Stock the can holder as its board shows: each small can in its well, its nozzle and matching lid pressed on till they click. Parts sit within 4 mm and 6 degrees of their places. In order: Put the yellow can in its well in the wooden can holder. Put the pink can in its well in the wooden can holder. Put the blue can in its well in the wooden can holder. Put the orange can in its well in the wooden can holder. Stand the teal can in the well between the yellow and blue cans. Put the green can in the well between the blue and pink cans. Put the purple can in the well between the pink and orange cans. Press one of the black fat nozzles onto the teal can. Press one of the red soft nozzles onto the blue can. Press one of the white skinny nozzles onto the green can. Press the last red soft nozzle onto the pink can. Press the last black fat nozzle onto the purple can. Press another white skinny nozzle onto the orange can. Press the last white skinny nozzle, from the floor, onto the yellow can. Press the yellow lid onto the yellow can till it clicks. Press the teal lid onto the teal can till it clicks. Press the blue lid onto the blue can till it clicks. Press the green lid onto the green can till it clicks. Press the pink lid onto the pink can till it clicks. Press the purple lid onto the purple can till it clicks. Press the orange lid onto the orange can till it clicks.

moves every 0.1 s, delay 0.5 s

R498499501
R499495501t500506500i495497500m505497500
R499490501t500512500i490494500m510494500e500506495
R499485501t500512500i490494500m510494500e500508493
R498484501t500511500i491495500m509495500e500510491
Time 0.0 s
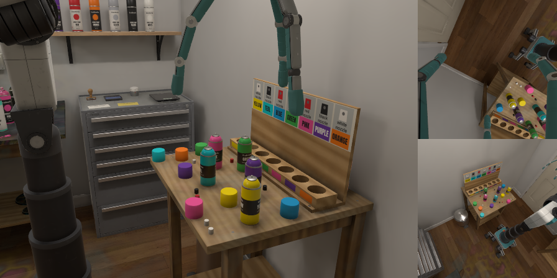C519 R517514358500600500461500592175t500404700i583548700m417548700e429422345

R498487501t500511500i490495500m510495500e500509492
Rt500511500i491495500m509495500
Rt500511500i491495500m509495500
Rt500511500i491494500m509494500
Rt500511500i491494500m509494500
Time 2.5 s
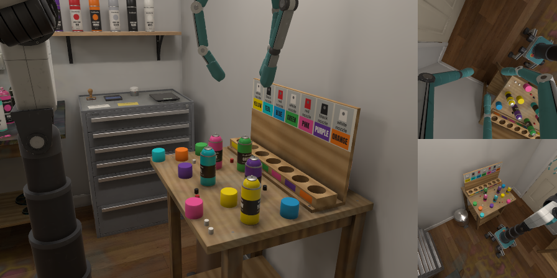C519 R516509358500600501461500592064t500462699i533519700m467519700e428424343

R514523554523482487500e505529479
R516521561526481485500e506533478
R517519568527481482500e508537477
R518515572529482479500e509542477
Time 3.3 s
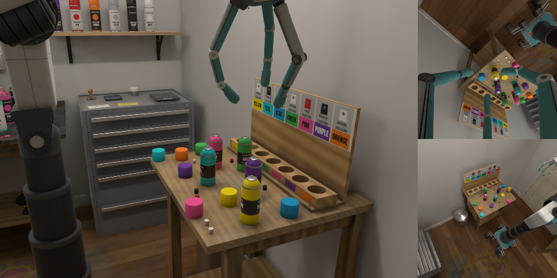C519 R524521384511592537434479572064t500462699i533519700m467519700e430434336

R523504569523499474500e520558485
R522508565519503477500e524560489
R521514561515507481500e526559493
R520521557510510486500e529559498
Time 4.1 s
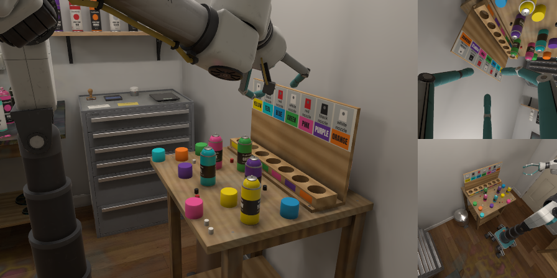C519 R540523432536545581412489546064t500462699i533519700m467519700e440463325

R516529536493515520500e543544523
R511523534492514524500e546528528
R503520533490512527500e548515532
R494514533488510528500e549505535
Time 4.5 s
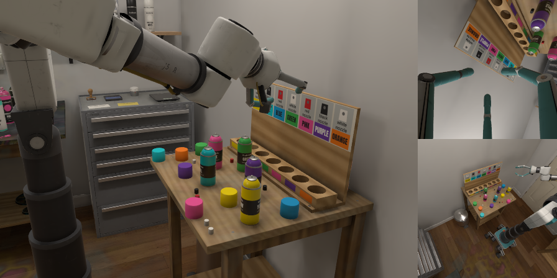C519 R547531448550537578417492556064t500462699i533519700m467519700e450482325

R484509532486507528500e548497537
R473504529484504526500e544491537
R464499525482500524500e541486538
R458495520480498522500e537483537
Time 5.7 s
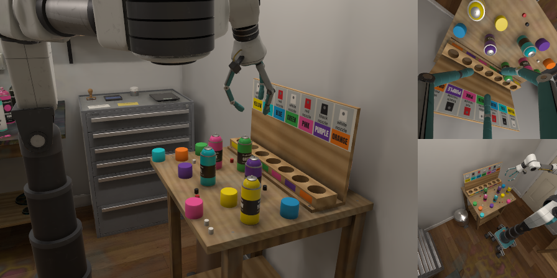C519 R533546470518591537445479580064t500462699i533519700m467519700e491491356

R478484491487495504500e505482513
R483487492489496503500
R488490494
R493493497495498501500
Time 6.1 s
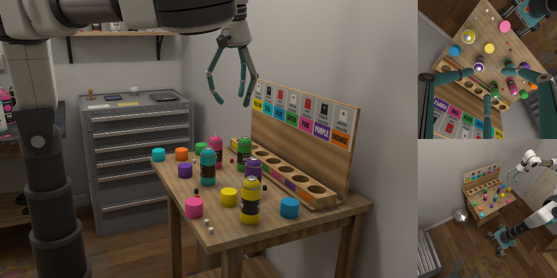C519 R519540467505598517440490579064t500462699i533519700m467519700e497483365

R496496499
hold
hold
hold
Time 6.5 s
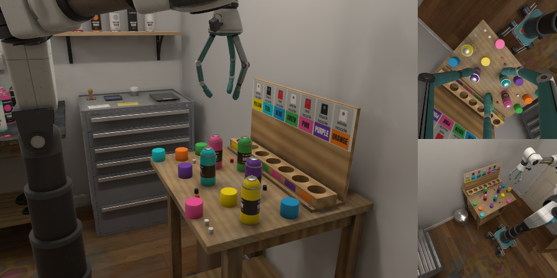C519 R513536463501600503436498577064t500462699i533519700m467519700e499476371

hold
R498498501e498503496
Re498507497
Re498510498
Re499512499
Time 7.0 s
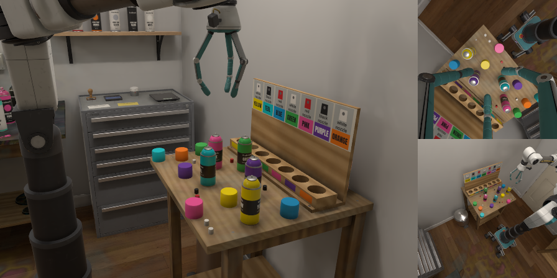C519 R512535462500600500435500576064t500462699i533519700m467519700e500475372

R499499501e499511498
Re499508498
hold
hold
hold
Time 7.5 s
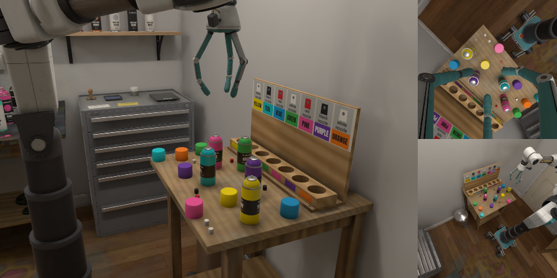C519 R511535462500600500435500576064t500462699i533519700m467519700e500476373

hold
hold
B504505503
B511515509
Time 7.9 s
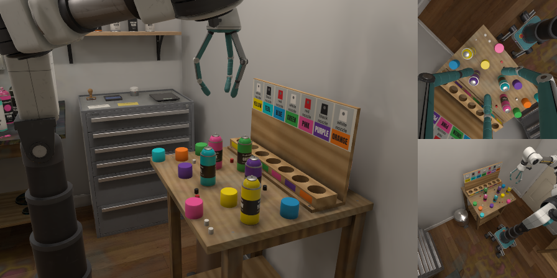C519 R512535462500600500435500576064t500462699i533519700m467519700e500478373

B519526515
B526536521
B532544526
B536550529
B537552531
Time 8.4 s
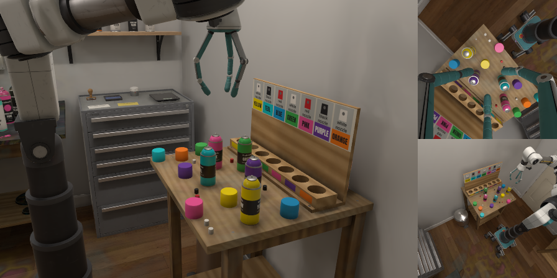C519 R512535463500600500434500575064t500462699i533519700m467519700e500478374

R498499499 B537551531
B536548530
B533544527
B528538523
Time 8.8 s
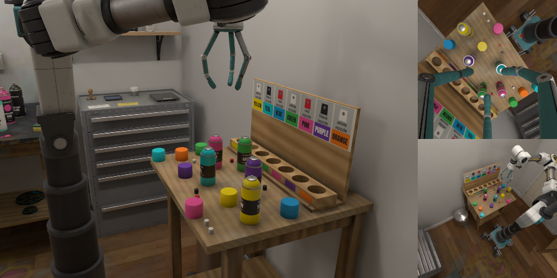C519 R516535491500600500429500571064t500462699i533519700m467519700e510478400

B522530518
B515520513
B507509506
hold
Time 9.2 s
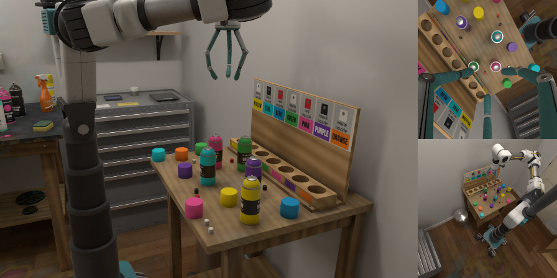C519 R517535530500600499423501564064t500462699i533519700m467519700e520478436

R500499495
hold
hold
hold
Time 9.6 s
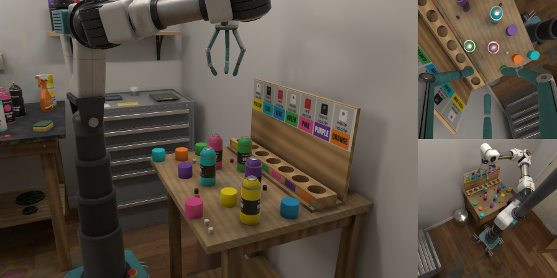C519 R517535550500600499420501560064t500462699i533519700m467519700e524479458

hold
hold
hold
hold
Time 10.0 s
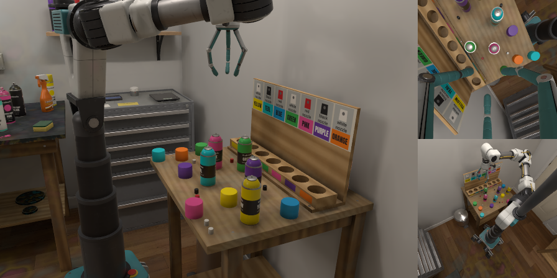C519 R518535548500600500420500560064t500462699i533519700m467519700e524479458

hold
R500502490
R501505479
R503513463
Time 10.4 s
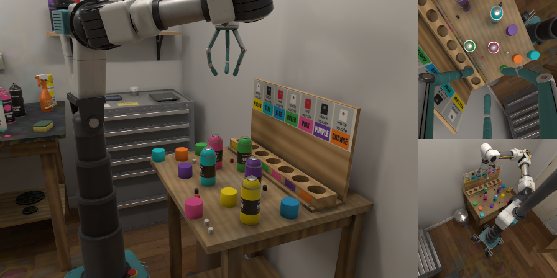C519 R517535549500600500420500560064t500462699i533519700m467519700e524478460

R505520449
R506526440
R507529436
R507530435
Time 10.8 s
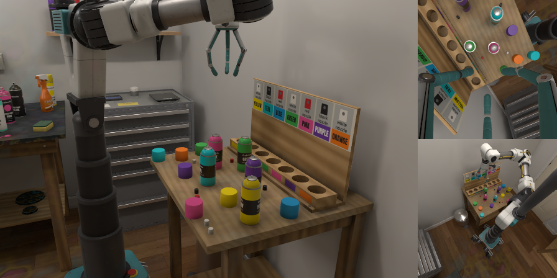C519 R517535548500600500420500560064t500462699i533519700m467519700e524479459

R507530435
R507530435
R506530435
R506530435
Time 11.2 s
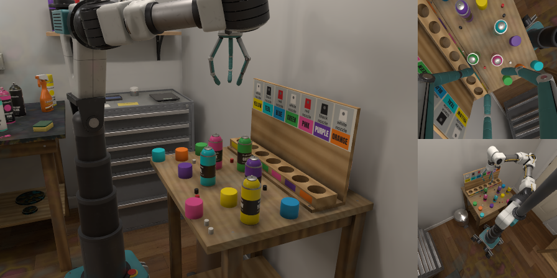C519 R520542532500600500420500560064t500462699i533519700m467519700e520484445

R507530435
R507530434
R507530434
R507530434
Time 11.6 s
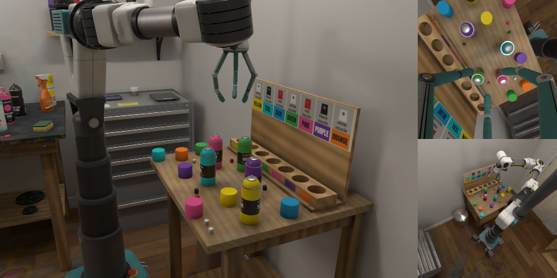C519 R523552511500600500420500560064t500462699i533519700m467519700e509490424

R507529434
R507529435
R507529435e451505475
R508529436e455506480
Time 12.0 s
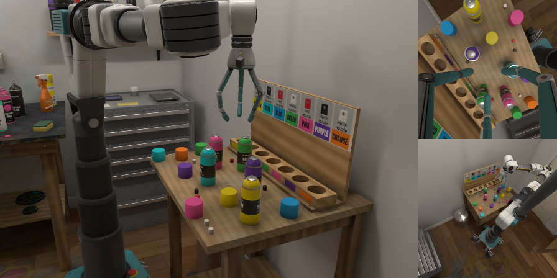C519 R526562491500600500420500560064t500462699i533519700m467519700e494494408

R507528440e461506484
R505524451e470502488
R503519464
R501512480
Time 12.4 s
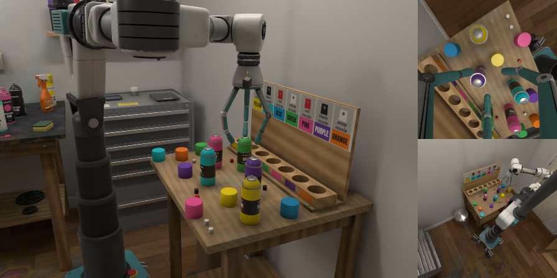C519 R529572470500600500420500560064t500462699i533519700m467519700e477494397

hold
hold
R499500500500500500500
hold
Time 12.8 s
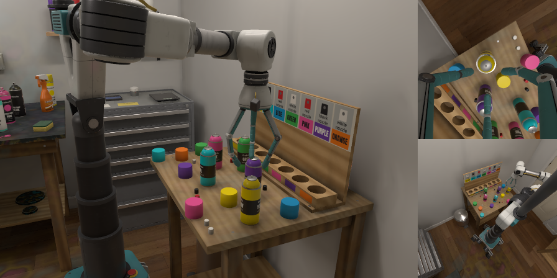C519 R531580451500600500420500560064t500462699i533519700m467519700e464496391

hold
R498509500
R498520500
R497531500
R498536501
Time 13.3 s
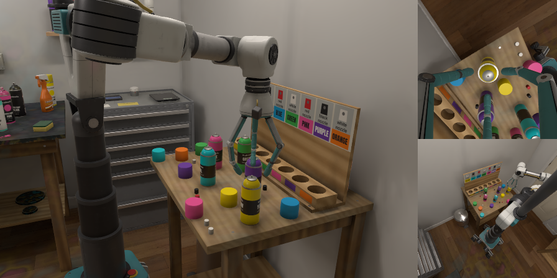C519 R532583448500600500420500560064t500462699i533519700m467519700e461495390

R498536501
R498530501e509503503
R499520500
hold
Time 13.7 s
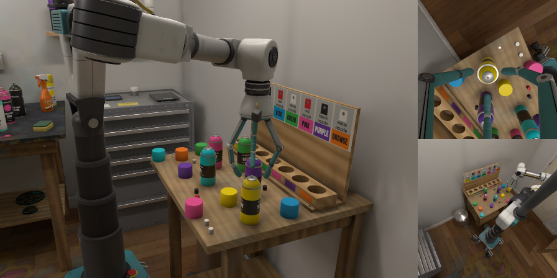C519 R531586448500600500420500560064t500462699i533519700m467519700e461495390

hold
hold
hold
Rt500503500i498498500m502498500
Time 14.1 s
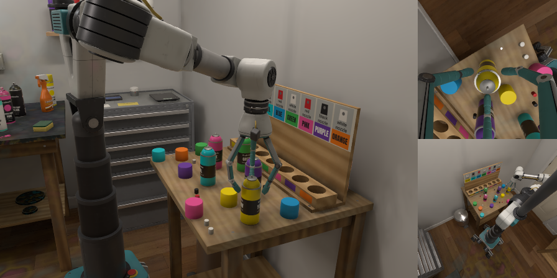C519 R531597447500600500420500560064t500462699i533519700m467519700e465495391

Rt500505500i496497500m504497500
Rt500505500i496498500m504497500
Rt500505500i495498500m505498500
Rt500505500i495498500m505498500
Rt500505500i496497500m505498500
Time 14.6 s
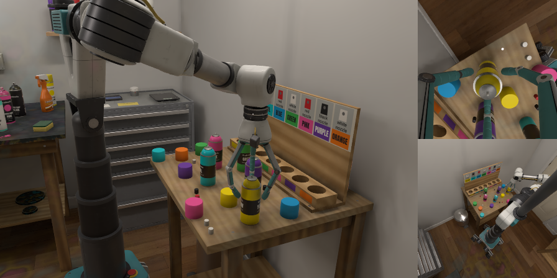C519 R531600447500600500420500560064t500462699i533519700m467519700e465495391

Rt500501500i499499500m501499500
Rt500508498i490494497m510494497
Rt500516495i479488493m520488493
Rt500522493i473484490m527484490
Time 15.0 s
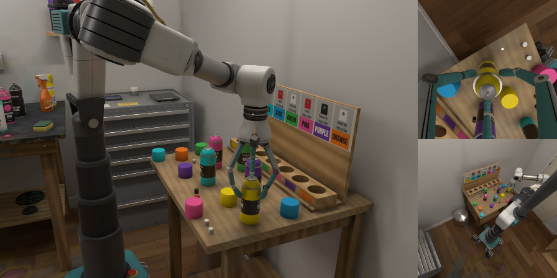C519 R531600447500600500420500560051t500469700i528516700m472516700e465495391

hold
Rt500520494
Rt500519495i473484491
hold
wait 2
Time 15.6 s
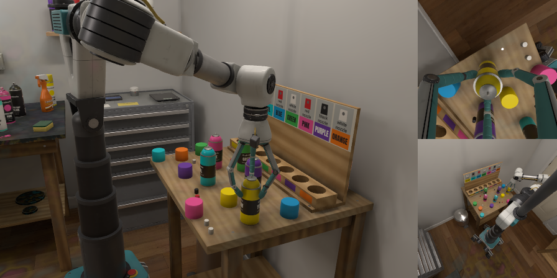C519 R531600447500600500420500560046t500472699i526515699m474515699e465495391

hold
R499498502
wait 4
R498486500
R498471500
R499452501
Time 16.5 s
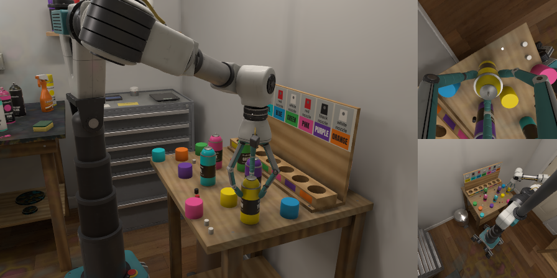C519 R531600448500600500420500560046t500472698i526516699m474515699e465495391

R499438501e485501495
R499429501e487504495
R499425503e492505497
R499428513e505503501
R499435526e519501505
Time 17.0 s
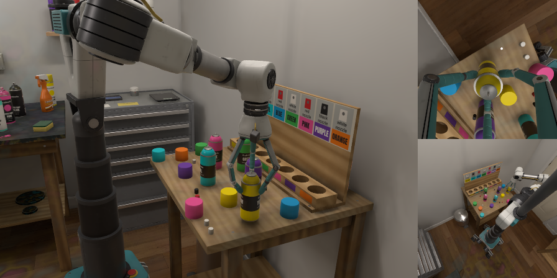C519 R531595448500600500420500560046t500472698i526516699m474515699e464495391

R501452545m527485491e535500512
R502470560
R503485571
R503494575
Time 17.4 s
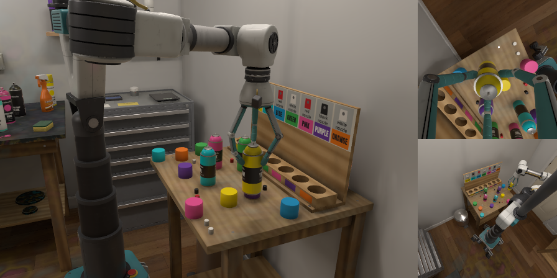C519 R532574448500600500420500560046t500472698i526516699m474515699e460496390

R504498576
R503499576
R503500577
R502500577
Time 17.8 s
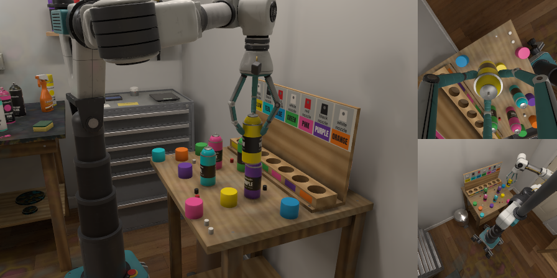C519 R532559462500600500420500560046t500472698i526516699m474516699e469496393

R502499577
R502499576
R502499576t500518495i473485491m528488491
R502499576
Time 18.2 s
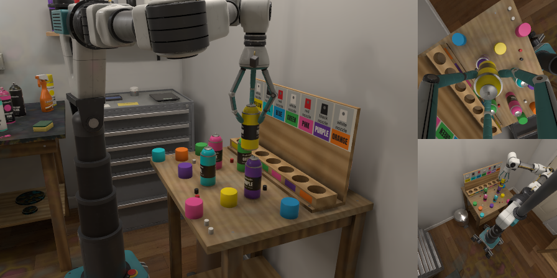C519 R534559485500600500420500560046t500472698i526516699m474516699e488494404

R502499576
R502499576
R502499576
R502499576i473484491m528489491
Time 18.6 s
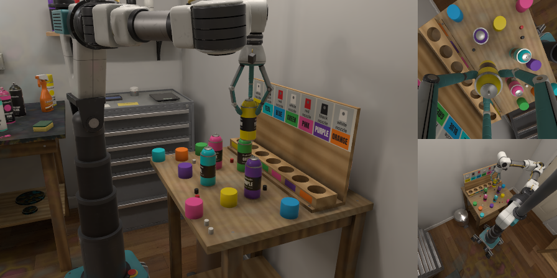C519 R535559509500600500420500560046t500473698i526516699m474514699e506494420

R502499576
R502499576
R502500576
R502504574
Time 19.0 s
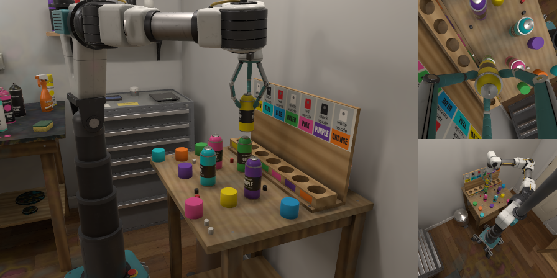C519 R536560533500600500420500560046t500473698i526516699m474514699e520495441

R501516565t500517496i472484490m528489491
R501531553e500499547
R500545535e499505530
R500550519e499510517
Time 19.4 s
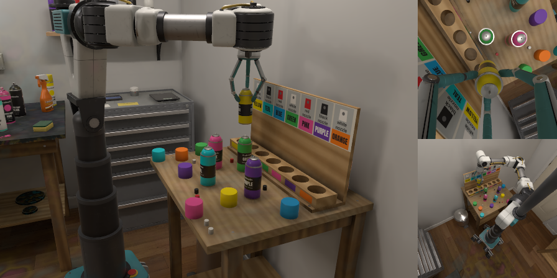C519 R537560558499600500420500560046t500473698i527516699m475515699e527496464

R499548507
R499539502m529490491
R499524500
hold
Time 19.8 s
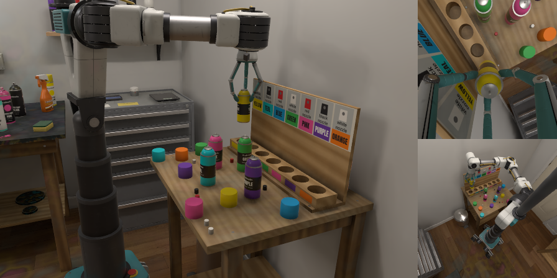C519 R538567578499600499420500560046t500473698i527516699m475515699e528498485

hold
Ri470486490m527488491
hold
hold
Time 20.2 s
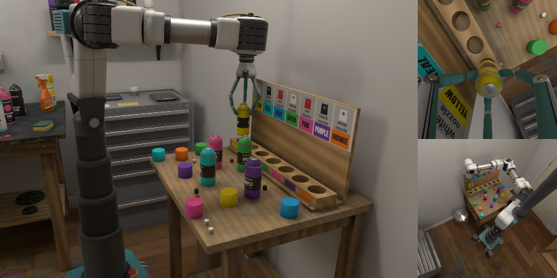C519 R539581581500600500420500560046t500474698i527516699m475516699e528501490

hold
hold
R498498500
hold
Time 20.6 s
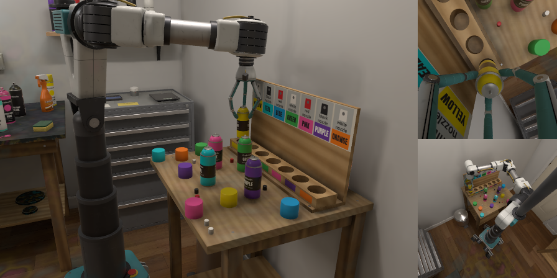C519 R539583581500600500420500560046t500474698i528516699m476516699e528503490

Rt501515496i469486490
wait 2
R499504500
R500509500
R500513500
R499514500
R499517500
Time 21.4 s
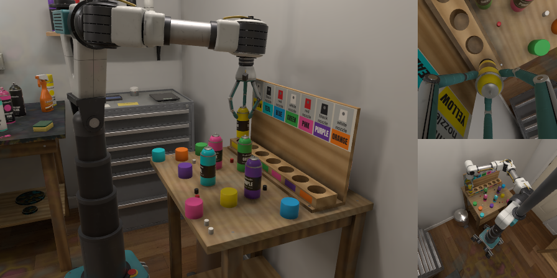C519 R538583581500600500420500560046t500474698i527516699m476516699e528503490

R498521500
R498522500
R498520500t501515497i469487490
R499513501
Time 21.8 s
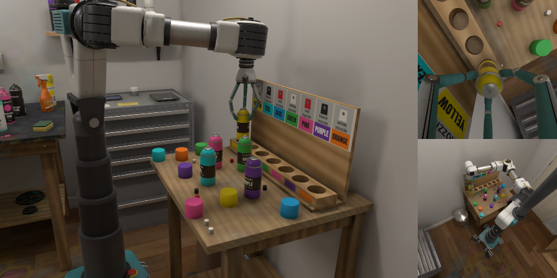C519 R539586581500600500420500560046t500474698i527516699m476516699e528504490

hold
hold
hold
Rt500507498i484493496m514494496
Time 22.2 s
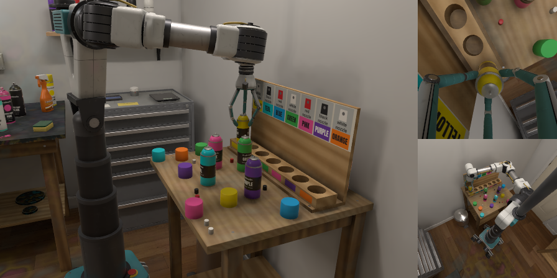C519 R539593581500600500420500560046t500474698i527516699m476516699e527508490

R498501500t500501500i500500501m500500501
Rt500499500i501500500m499501500
Rt500499500i501501500m499501500
Rt500498500i501501500m499501500
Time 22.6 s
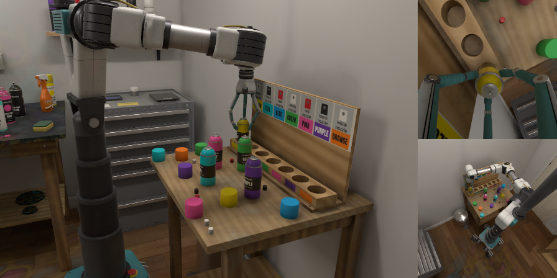C519 R539596581500600500420500560046t500474699i527517699m475516699e527510490

Rt500498500i502501500m498501500
Rt500490500i506503500m494503500
Rt500492501i504502500
Ri502500500m496501500
Rt500499500
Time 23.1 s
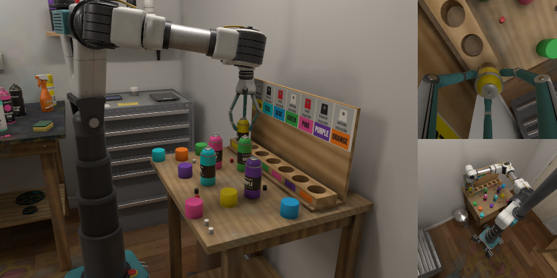C519 R539596581500600500420500560051t500471699i529518700m473517699e527510490

hold
hold
R499487501
R498473499e502487496
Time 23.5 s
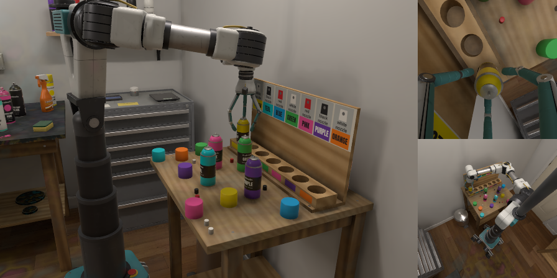C519 R539596581500600500420500560064t500462700i534520700m468520699e527510490

R494457493e503479488
R487450484e504474481
R477457469
R467472455
R461487445
R458496441
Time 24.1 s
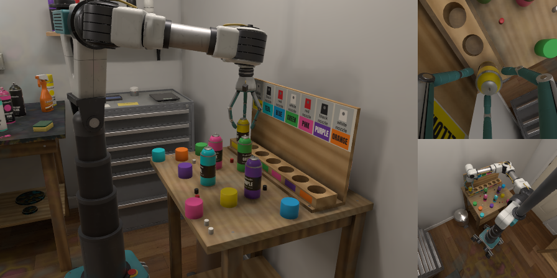C519 R539592581500600500420500560064t500462699i534519700m467519699e527509490

R457502440
R457504440e488501440
R458504441e486498443
R460504444
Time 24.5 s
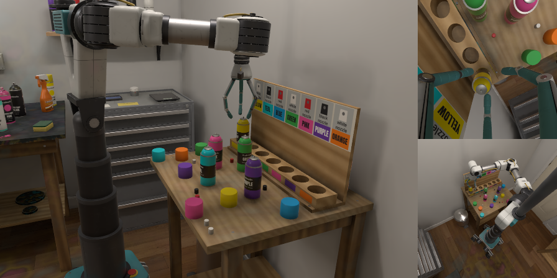C519 R532580571500600500420500560064t500462699i534519700m467519699e528502481

R467505455
R475505467
R484504481
hold
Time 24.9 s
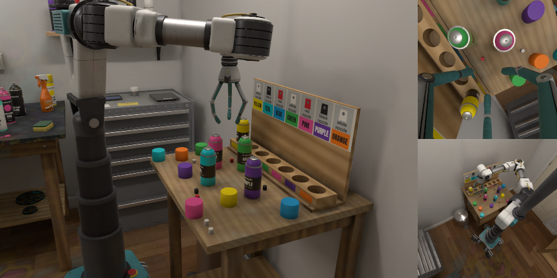C519 R519581552501600501420500560064t500462699i534519700m467519699e526502462

hold
hold
hold
hold
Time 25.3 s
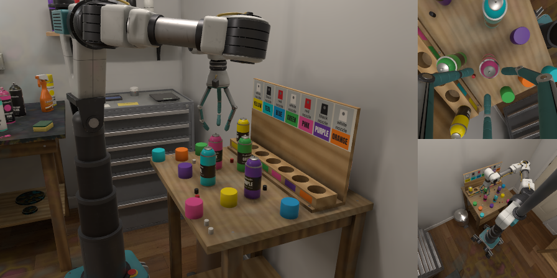C519 R510582537500600501420500560064t500462699i534519700m467519699e522502448

R499509500
R499520500
R498532500
R499537500
R498536500
R498530500
